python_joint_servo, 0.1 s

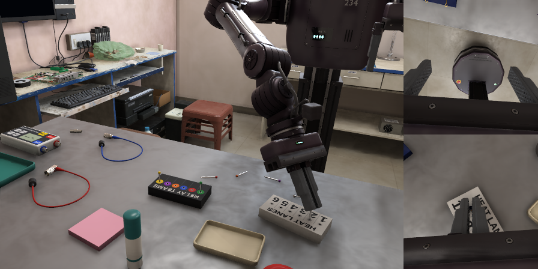R joints 92 17 -115 57 -27 12 97, 738 -27 55, 47 46 -76, 71 -70 1, 4. L joints 139 18 -128 90 -72 46 154, 512 117 266, 0 0 -100, 0 -100 0, 110. Torso joints 682. Camera 1259 -81 391, -88 -26 -40, -30 95 3
right.servo_j([1.598, 0.293, -2.014, 0.994, -0.474, 0.213, 1.696])
right.gripper.move(0.004)
left.servo_j([2.434, 0.309, -2.228, 1.568, -1.258, 0.808, 2.682])
left.gripper.move(0.110)
torso.move(0.682)

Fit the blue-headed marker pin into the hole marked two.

right.servo_j([1.588, 0.286, -2.016, 0.981, -0.473, 0.217, 1.693])
right.gripper.move(0.000)
left.servo_j([2.432, 0.307, -2.230, 1.563, -1.257, 0.809, 2.680])
